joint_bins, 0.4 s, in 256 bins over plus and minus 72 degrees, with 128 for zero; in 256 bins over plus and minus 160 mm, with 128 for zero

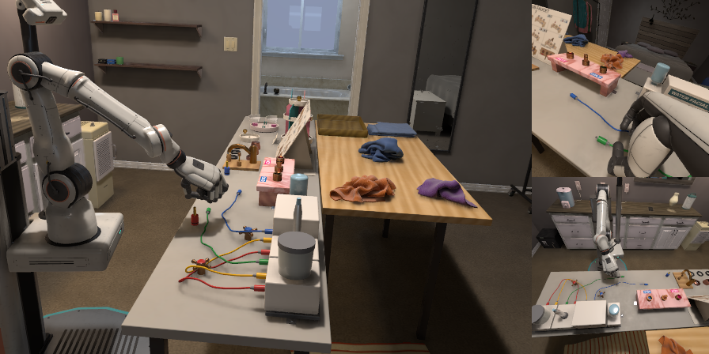R joints 12 -18 140 40 35 -50, 490 45 68, 3 35 -94, 100 -3 2, 15, tips 24 41 154, 24 92 156, 9 62 105, -14 57 94, -30 55 84. Torso joints 350. Base. Camera 547 -1403 672, 9 94 -34, 100 -8 4

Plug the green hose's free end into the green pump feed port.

128 128 128 130 130 124 27 128 128 128 128 128 128 128 128 128 128 128 128 128 128 128 128 128 128 128
